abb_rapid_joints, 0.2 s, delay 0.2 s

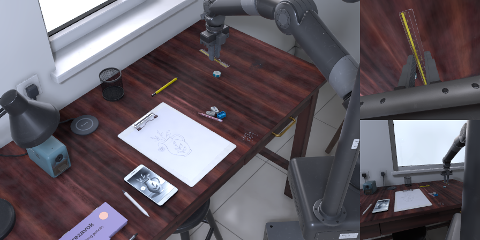R joints -28 63 7 54 -7 64 -4, 705 398 42, -1 1 -100, 62 -79 -1, 19. Camera -859 551 1207, 72 0 -69, -4 -100 -4
MoveAbsJ [-27.9,62.7,7.4,54.0,-6.7,63.7,-3.8], vmax, fine, tool0;
g_MoveTo 19.1;

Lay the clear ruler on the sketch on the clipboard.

MoveAbsJ [-29.2,58.6,7.5,59.8,-6.7,62.0,-2.2], vmax, fine, tool0;
g_MoveTo 9.4;
